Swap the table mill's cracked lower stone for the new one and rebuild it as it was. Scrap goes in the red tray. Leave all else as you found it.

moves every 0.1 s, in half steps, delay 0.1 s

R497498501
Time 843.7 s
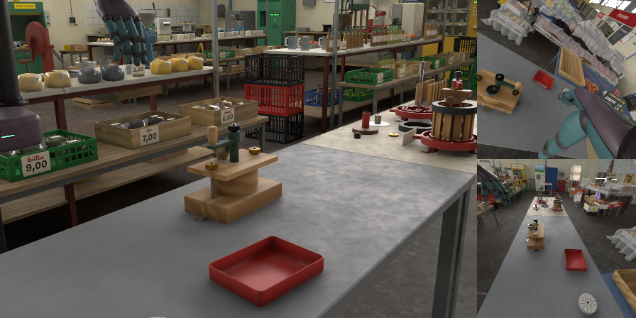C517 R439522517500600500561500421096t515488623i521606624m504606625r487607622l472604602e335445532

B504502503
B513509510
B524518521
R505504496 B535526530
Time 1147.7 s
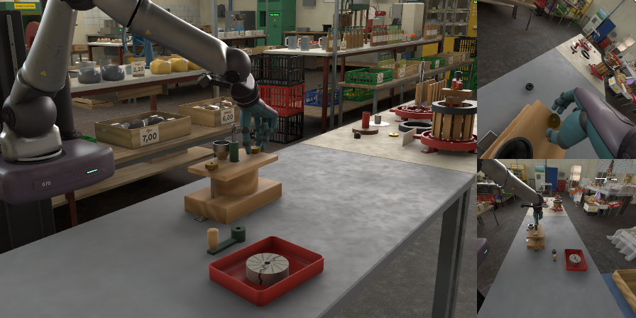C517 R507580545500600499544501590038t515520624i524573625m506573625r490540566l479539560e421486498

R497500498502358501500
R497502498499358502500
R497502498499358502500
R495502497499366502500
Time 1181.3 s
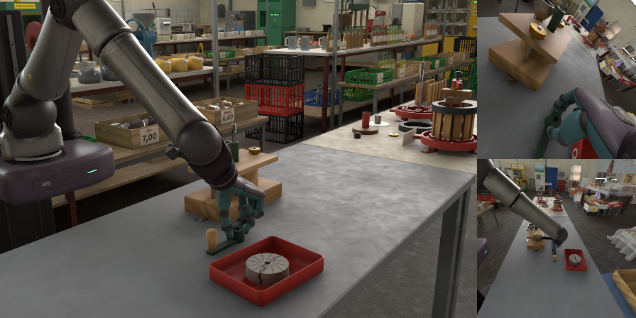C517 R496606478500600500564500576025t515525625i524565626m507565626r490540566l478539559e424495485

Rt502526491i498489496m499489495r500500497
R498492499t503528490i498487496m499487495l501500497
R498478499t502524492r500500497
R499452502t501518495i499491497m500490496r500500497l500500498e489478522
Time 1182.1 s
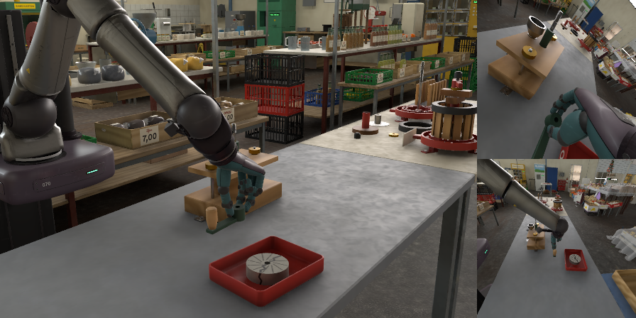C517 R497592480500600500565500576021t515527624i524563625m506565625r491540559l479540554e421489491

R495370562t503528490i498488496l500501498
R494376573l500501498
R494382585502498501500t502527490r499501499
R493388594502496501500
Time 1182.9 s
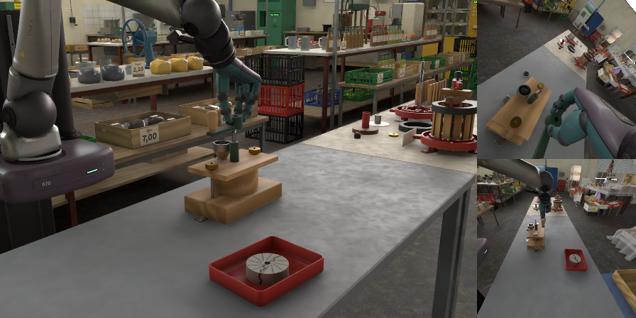C517 R496552510500600500562500579021t515528624i524563625m506565625r490542556l478542551e403473512

R492464603500496500500
R494494580
R496518549
R496530523
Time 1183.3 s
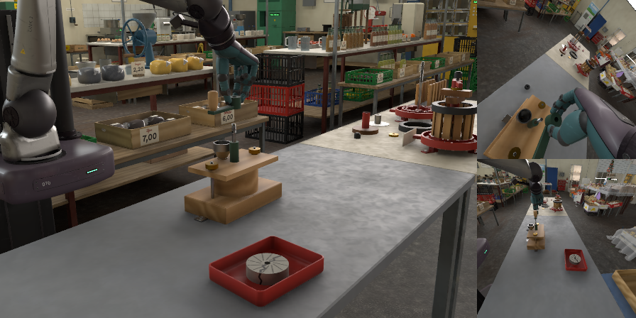C517 R495546526499600500560501580021t515528624i524563625m506565625r490543556l478542551e398470518

R496530507
R497522501
hold
hold
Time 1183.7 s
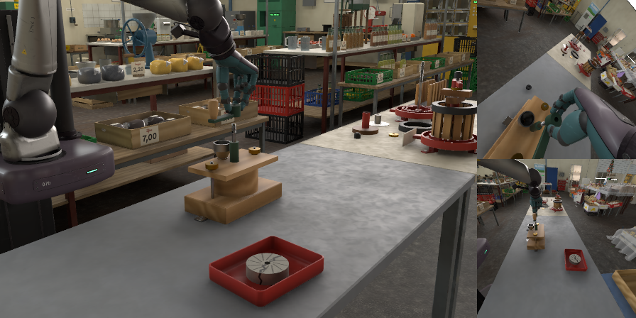C517 R495552529499600500560501580021t515528624i524563625m506565625r490543556l478542551e399471518

hold
R496504500496500500500
R495510501494500499500
R493514503494500499500
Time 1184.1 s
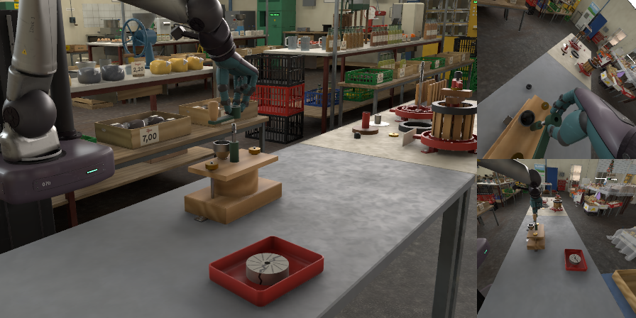C517 R495552529499600499560501580021t515528624i524563625m506565625r490543556l478542551e399471518

R495512501
R497510501
R498508499
R497508501
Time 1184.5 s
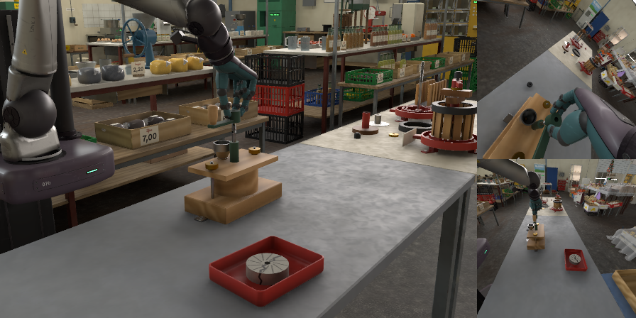C517 R495555529500600497560503580021t515528624i524563625m506565625r490543556l478542551e399471518

R496508500
R496508500
R497508501
R497506501
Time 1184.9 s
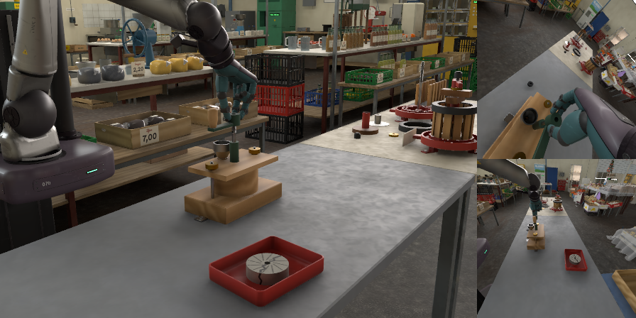C517 R494557529500600497560503580021t515528624i524563625m506565625r490543556l478542551e400471518

hold
hold
hold
R498508499
R498522499
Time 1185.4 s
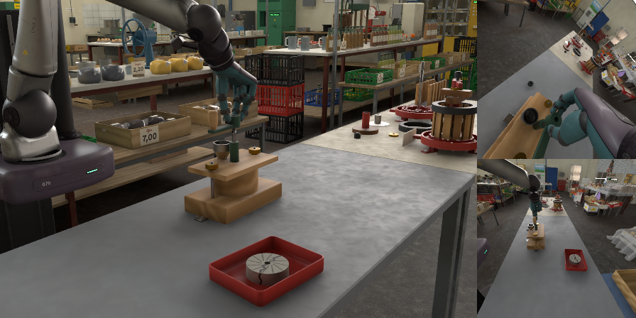C517 R494558529500600497560503580021t515528624i524563625m506565625r490543556l478542551e400471518

R497536498
R496542500
R496538500
R497528501
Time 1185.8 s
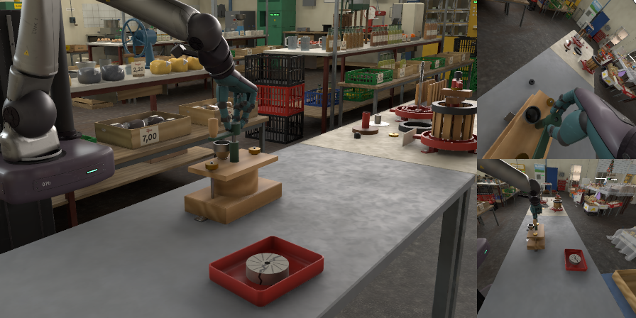C517 R494563529500600497560503580021t515528624i524563625m506565625r490543556l478542551e402472517

R498512499
hold
hold
Rt502521493i498491497m500489496
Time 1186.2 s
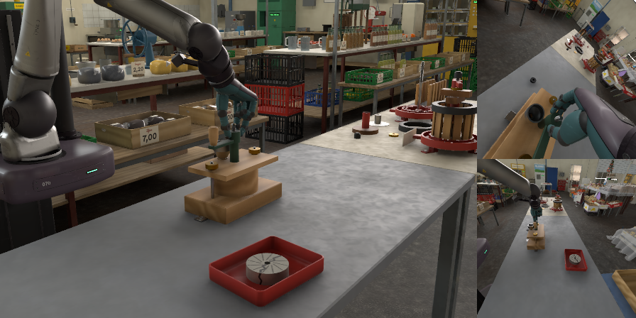C517 R494567529500600497560503580021t515528624i524563625m506565625r490543556l478542551e404472516

R497496501t500507498i499497499m500496499
R497486501t500499500i500501500m500501500
R497472501t500497500i500503500m500503500
R498450511t500496500i500505500m500505500
R501438526t500487500i500516500m500514500r500500503l500499501
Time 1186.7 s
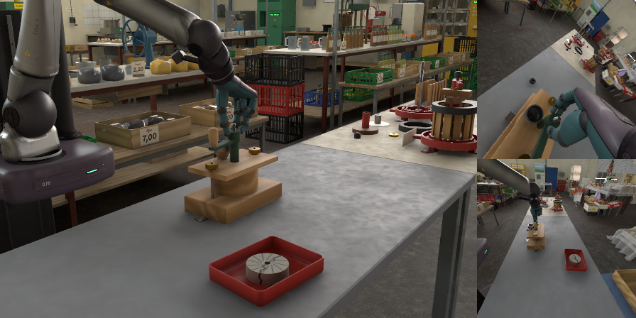C517 R494564529500600497560503580027t515525624i524565625m506568625r490543556l478542551e403472516

R506448560501498498500t500489500i500513500m500511500r500499504l500498505
R513472592503496499500t500493500r500498507l500499504
R518506615503494499500r500499504l500499503
R517536624r500501503l501500502e541512522
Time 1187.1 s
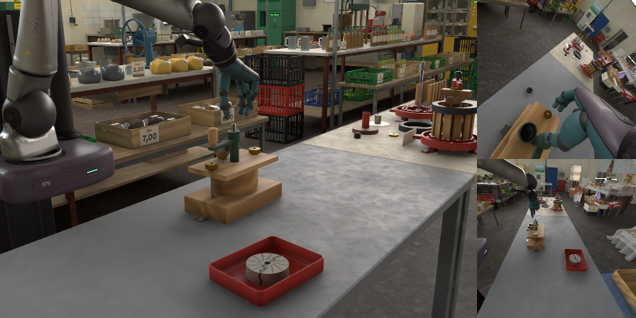C517 R496557540500600497559502581050t515514624i524579625m506579625r490541562l478540555e401471519

R517558624503496499500r500500502e551516523
R516576619503496499500r500500502l500500502
R513590608503496499500l500500502
R511602595503496499500r500499502
